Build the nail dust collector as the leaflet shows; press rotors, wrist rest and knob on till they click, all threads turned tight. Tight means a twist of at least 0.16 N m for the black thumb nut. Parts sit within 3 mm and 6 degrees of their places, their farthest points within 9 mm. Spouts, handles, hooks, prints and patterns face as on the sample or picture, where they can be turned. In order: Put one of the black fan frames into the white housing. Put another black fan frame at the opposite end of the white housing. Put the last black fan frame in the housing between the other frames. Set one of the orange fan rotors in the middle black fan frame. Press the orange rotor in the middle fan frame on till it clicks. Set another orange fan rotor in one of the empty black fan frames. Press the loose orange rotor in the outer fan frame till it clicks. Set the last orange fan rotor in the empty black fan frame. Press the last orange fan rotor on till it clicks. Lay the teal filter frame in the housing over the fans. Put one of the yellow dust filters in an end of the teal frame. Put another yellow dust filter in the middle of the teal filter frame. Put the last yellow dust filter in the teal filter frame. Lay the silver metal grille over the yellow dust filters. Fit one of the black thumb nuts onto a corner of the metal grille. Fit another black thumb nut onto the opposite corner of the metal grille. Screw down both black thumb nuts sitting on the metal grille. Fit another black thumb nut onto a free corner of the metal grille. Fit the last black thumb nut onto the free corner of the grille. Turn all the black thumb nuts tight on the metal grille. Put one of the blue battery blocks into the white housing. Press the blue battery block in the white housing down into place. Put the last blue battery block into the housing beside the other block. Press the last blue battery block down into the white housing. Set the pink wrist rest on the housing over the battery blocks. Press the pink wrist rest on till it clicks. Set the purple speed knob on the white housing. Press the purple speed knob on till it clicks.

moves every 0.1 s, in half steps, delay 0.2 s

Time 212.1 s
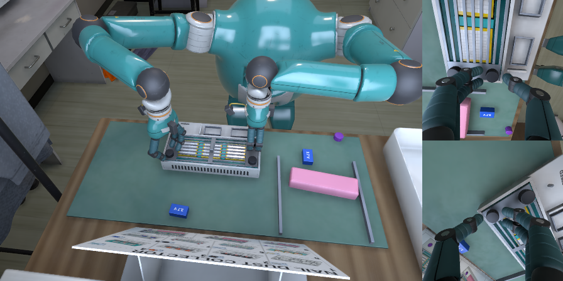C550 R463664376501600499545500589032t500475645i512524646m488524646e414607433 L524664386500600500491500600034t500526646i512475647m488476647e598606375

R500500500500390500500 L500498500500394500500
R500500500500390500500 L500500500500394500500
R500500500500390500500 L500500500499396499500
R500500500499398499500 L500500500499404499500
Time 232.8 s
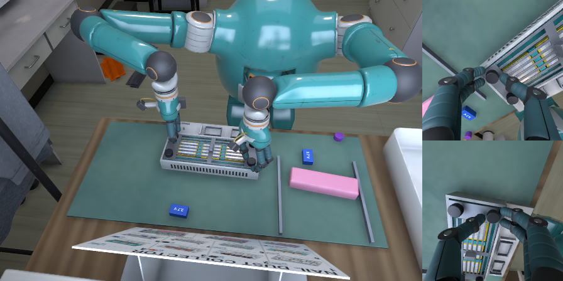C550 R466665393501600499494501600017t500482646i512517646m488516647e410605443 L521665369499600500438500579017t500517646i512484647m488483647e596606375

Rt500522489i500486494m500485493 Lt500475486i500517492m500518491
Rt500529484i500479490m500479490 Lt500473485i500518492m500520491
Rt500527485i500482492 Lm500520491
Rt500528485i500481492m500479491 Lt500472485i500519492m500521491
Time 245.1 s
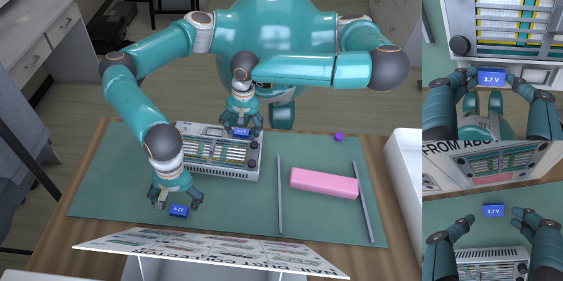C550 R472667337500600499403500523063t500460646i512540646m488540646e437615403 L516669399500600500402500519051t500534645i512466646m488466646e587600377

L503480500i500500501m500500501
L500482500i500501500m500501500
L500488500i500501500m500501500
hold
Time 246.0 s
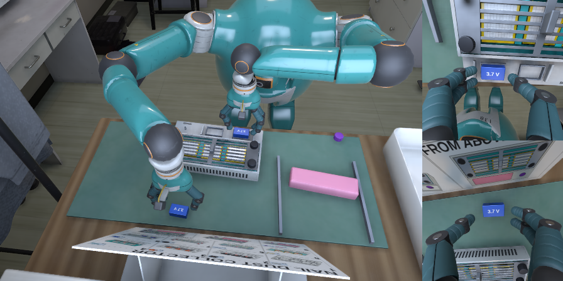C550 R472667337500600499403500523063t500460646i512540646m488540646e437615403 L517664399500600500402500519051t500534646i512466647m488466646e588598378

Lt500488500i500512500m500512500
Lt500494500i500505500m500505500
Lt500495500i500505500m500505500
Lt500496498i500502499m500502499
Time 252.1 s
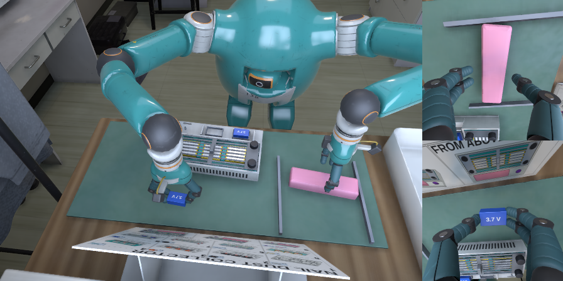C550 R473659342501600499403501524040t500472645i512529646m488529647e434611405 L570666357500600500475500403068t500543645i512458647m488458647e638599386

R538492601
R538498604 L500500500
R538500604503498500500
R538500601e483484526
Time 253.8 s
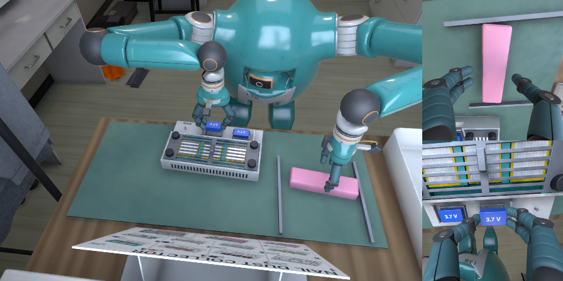C550 R496664401501600499402501521040t500472645i512529646m488529647e423607418 L570666357500600500475500403068t500543645i512458647m488458647e638599386

R501510499500498500500e501498499
R501512499
R500514500t500527490
R500514500
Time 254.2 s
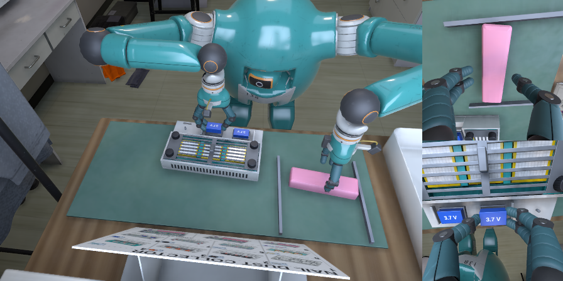C550 R496666401501600500402501520040t500472645i512529646m488529647e423607418 L570666357500600500475500403068t500543645i512458647m488458647e638599386

R500512500
R500506500
R500506500
hold
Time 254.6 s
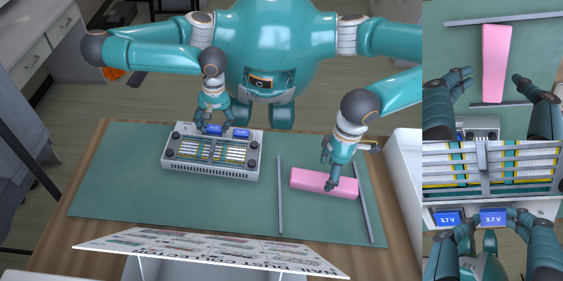C550 R496668401501600499402501520040t500472645i512529646m488529646e423608417 L570666357500600500475500403068t500543645i512458647m488458647e638599386

hold
R500508500t500514496i500488497m500488497
Rt500501500i500499500m500499500
Rt500499500i500501500m500501500
Rt500497500i500502500m500502500
Rt500497500i500503500m500503500
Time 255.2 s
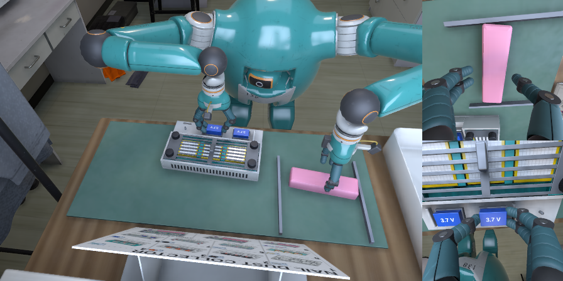C550 R496668401501600499402501520042t500471645i512531646m488530647e423608417 L570666357500600500475500403068t500543645i512458647m488458647e638599386

Rt500495500i500504500m500504500
Rt500495500i500504500m500504500
R500496500m500504500
R499488499m500504500
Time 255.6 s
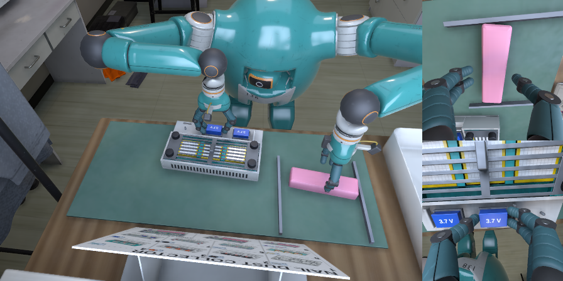C550 R496669401501600499402501520049t500467645i512533646m488533646e423609417 L570666357500600500475500403068t500543645i512458647m488458647e638599386

R497482500
R499478501i500500501m500500501
R499480501m500499500
R500490500i500499500
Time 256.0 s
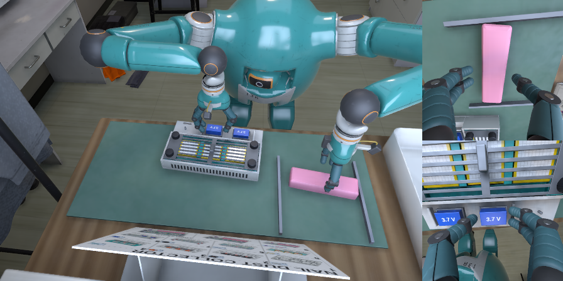C550 R496666401501600499402501520055t500464645i512536646m488536646e423607418 L569666357500600500475500403068t500543645i512458647m488458647e638599386

Ri500499500
Rm500499500
hold
Rt500504500i500496500m500496500
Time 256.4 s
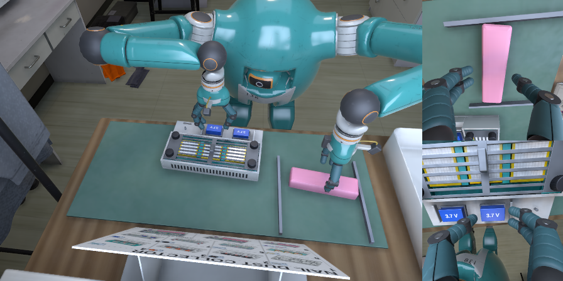C550 R496664401501600499402501520054t500464645i512535647m488535646e423607418 L570666357500600500475500403068t500543645i512458647m488458647e638599386

Rt500511500i500488500m500488500
Rt500511500i500488500m500488500
Rt500511500i500488500m500488500
Rt500505500i500496500m500496500
Rt500506499i500495499m500495499
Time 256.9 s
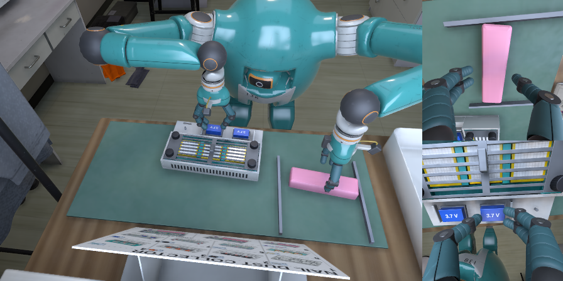C550 R496664401501600499402501520031t500475645i512523647m488523647e423607418 L570666357500600500475500403068t500543645i512458647m488458647e638599386

Rt500503499i500496499m500498499
R500500500
Ri500497499
hold
Rt500503499i500496499m500497499
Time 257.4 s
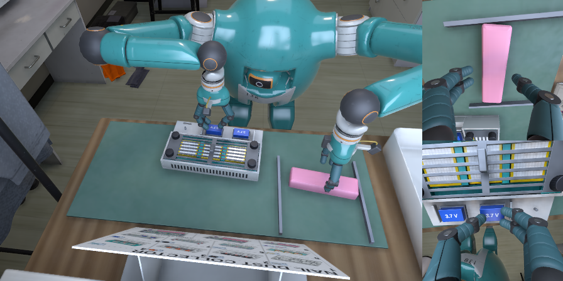C550 R496664401501600499402501520023t500480644i512521646m488519646e423607418 L569666357500600500475500403068t500543645i512458647m488458647e638599386

Rt500504499i500496499m500496499
Rt500502501i500497501m500498501
Rt500503500i500497500m500498500
Rt500515494i500488496m500489496
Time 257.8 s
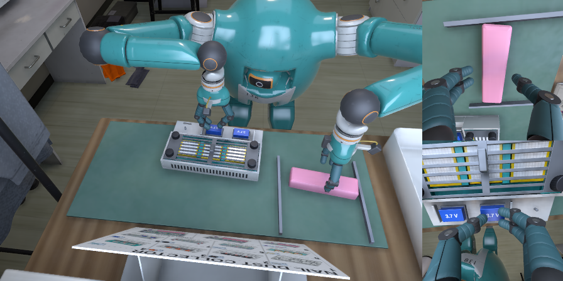C550 R496664401501600499402501520016t500483644i512516645m488517645e423607418 L570666357500600500475500403068t500543645i512458647m488458647e638599386

Rt500502500i500498500m500498500
Rt500509497i500492498m500492498
Rt500491504i500506503m500505503
hold
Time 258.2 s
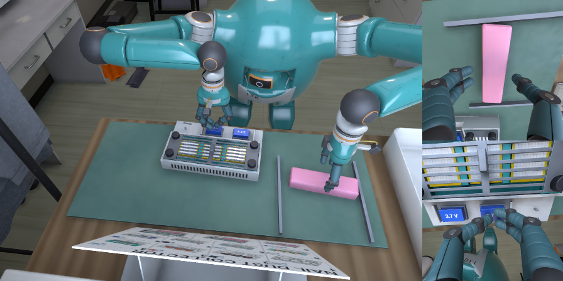C550 R496664401501600499402501520004t500490642i512511645m488511644e423607418 L570666357500600500475500403068t500543645i512458647m488458647e638599386

R500508500
R500516500m500503501
R501520501t500498501i500503500
R500524500i500503501
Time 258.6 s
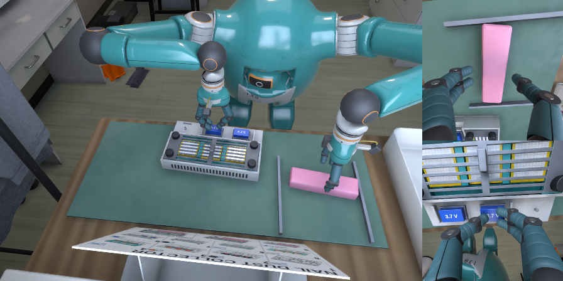C550 R496665401501600499402501520013t500485644i512514646m488515646e423607418 L570666357500600500475500403068t500543645i512458647m488458647e638599386

R499528501t500497502i500503501
R499530501t500496502m500501501
R499530501i500503502
R499530501t500495503i500504502m500502502
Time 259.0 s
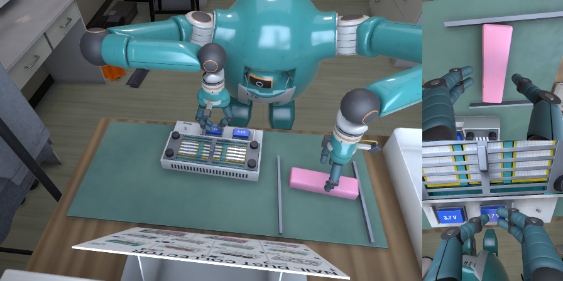C550 R496666401501600498402501520013t500485644i512515645m488516645e423608418 L570666358500600500475500403068t500543645i512458647m488458647e638599386

Rt500500501i500501501m500500501
Rt500505499i500497500m500496500
Rt500509497i500493498m500493498
hold
R500526500
R499508501t500496502i500503502m500503502
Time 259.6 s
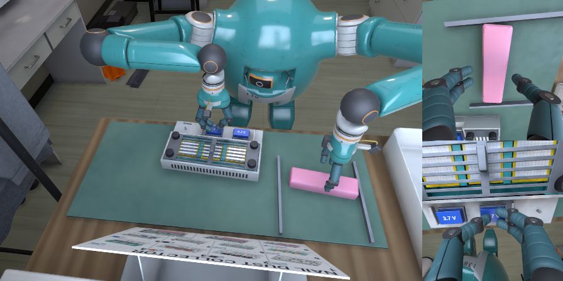C550 R496667401501600499402501520001t500492641i512510643m488511643e423608418 L570666357500600500475500403068t500543645i512458647m488458647e638599386

R499492501t500485504i500513504m500512504
R499486501t500478505i500519504m500518504
R500484500t500482503i500516502m500515502
R500488500
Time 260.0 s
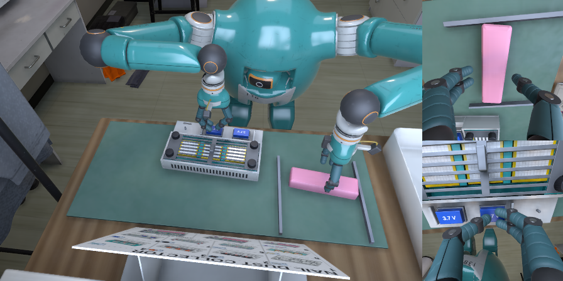C550 R496665401501600499402501520020t500481644i512519646m488519646e423608418 L570666357500600500475500403068t500543645i512458647m488458647e638599386

R500492500
R500496500i500502500m500502500
hold
hold
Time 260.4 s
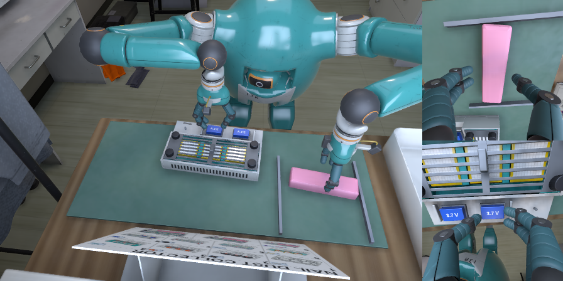C550 R496663401501600499402501520039t500471646i512528646m488528646e423607418 L570666357500600500475500403068t500543645i512458647m488458647e638599386

L497508500t500496500i500504500m500504500
L496516498t500495500i500505500m500505500
L496524498t500495500i500505500m500505500
L497528497500502500500t500495500i500505500m500505500e493502495
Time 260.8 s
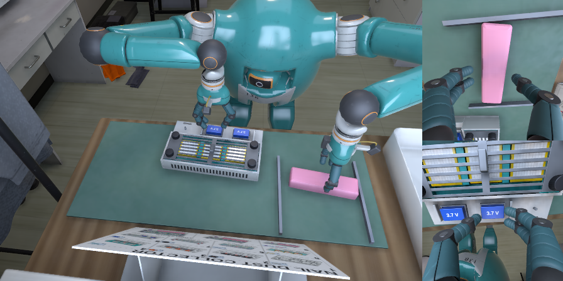C550 R496663401501600499402501520040t500471646i512528647m488528646e423607418 L569667357500600500475500403063t500540645i512461647m488461647e638599386

L499524499t500495500i500505500m500505500e494500497
L500516500t500495500i500505500m500505500e500506497
Lt500495500i500505500m500505500
Lt500495500i500505500m500505500
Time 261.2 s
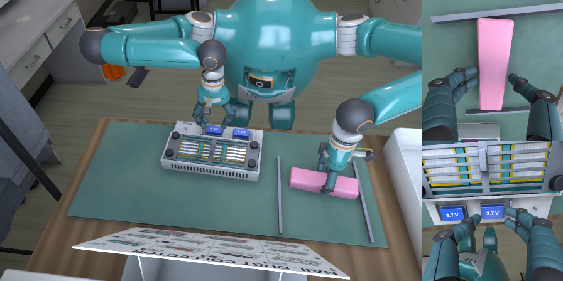C550 R496663401501600499402501520040t500471646i512528647m488528646e423607418 L569672357500600500474500403052t500535646i512466647m488466647e637601385

Lt500499500i500501500m500501500
Lt500487497i500510498m500510498
Lt500475492i500519495m500519495
Lt500467487i500526492m500526492
hold
Lt500468488i500527492m500527492
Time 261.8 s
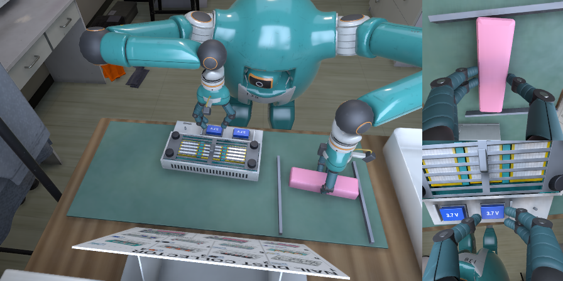C550 R496663401501600499402501520040t500471646i512528647m488528646e423607418 L569673357500600500474500403046t500531645i512469647m488469647e637601385

R497498500t500496500i500504500m500504500 L500498500
R486494502t500490500i500510500m500510500 L500484500
R470490506t500490500 L499466501
R444480510e462488565 L494442503
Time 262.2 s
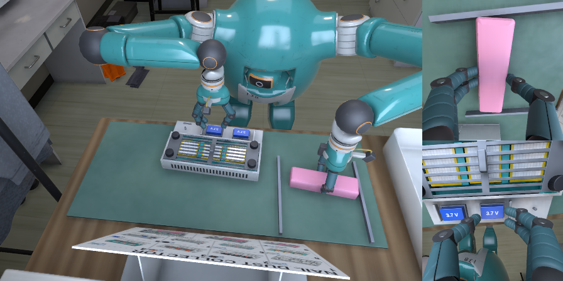C550 R495663401501600499402501520047t500467646i512532647m488532646e422606419 L569671357500600500474500404045t500531645i512469647m488469647e637600385

R423472514e452484593 L487424509
R412468516500502500500 L462430527
R406464516 L436452545500498500500
R402464517 L420474554e441468489
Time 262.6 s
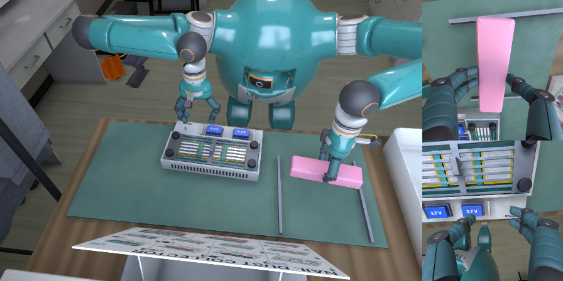C550 R480657404501600499402501521060t500461646i512538646m488538646e413604438 L565657360499600500474500403045t500531645i512469647m488469647e635595387

R402466517 L415488559500498500500e433474486
R404464517 L415494561500496500500e428480487
R406464516 L417496560
R405464514 L415494559500498500500
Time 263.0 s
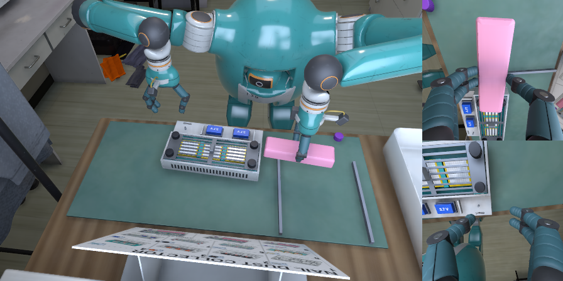C550 R458649408501600499402501521060t500461646i512538646m488538646e408603462 L547653372500600499476499403045t500531645i512469647m488469647e620589384

R403466516 L414494560500496500500
R404468517 L415496559
R406472516501500501500e504506543 L415494559501498501500
R416490515 L417498560501496501500
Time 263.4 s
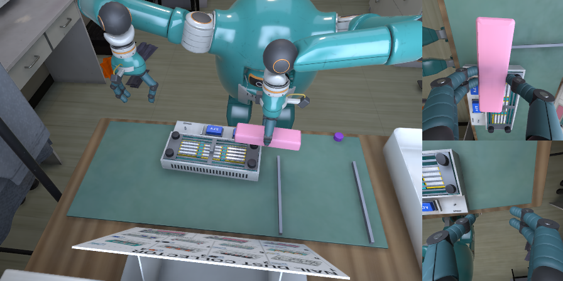C550 R436641411501600499402501521060t500461646i512538646m488538646e408603478 L528652385500600499478499402045t500531645i512469647m488469647e602586383

R432510511500502500500 L420504557
R460522507 L431518549e423498516
R486526502 L446532539
R499516499 L471534521
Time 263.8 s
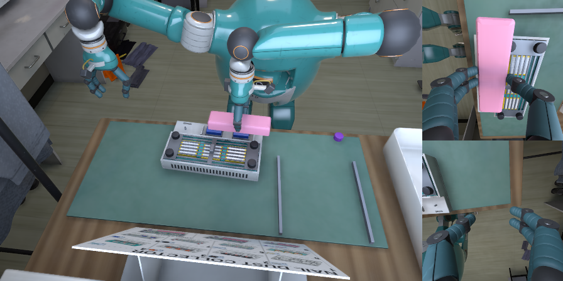C550 R421642414501600499403502522060t500461646i512538646m488538646e409604485 L510654398500600500480500402045t500531645i512469647m488469647e583584386

L490530507
R501500499 L499516499
hold
hold
